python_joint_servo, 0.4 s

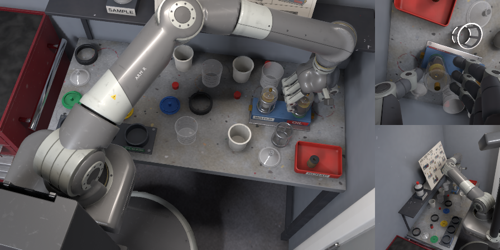R joints 19 72 -64 69 36 89 144, 504 -515 125, 0 3 -100, -34 94 3, 58, tips 0 -42 176, 30 38 178, 0 39 178, -30 39 178. Torso joints 856. Base. Camera -183 -330 1199, 43 12 -90, 24 -97 -1
arm.servo_j([0.324, 1.253, -1.113, 1.212, 0.635, 1.559, 2.516])
arm.gripper.move(0.058)
arm.move_thumb(0.000, -0.042, 0.176)
arm.move_index(0.030, 0.038, 0.178)
arm.move_middle(0.000, 0.039, 0.178)
arm.move_ring(-0.030, 0.039, 0.178)
torso.move(0.856)
base.move(0.000, 0.000, 0.000)

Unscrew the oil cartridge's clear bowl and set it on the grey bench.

arm.servo_j([0.295, 1.314, -1.220, 1.226, 0.728, 1.629, 3.005])
arm.gripper.move(0.031)
arm.move_thumb(0.000, -0.034, 0.176)
arm.move_index(0.030, 0.033, 0.178)
arm.move_middle(0.000, 0.033, 0.178)
arm.move_ring(-0.030, 0.033, 0.178)
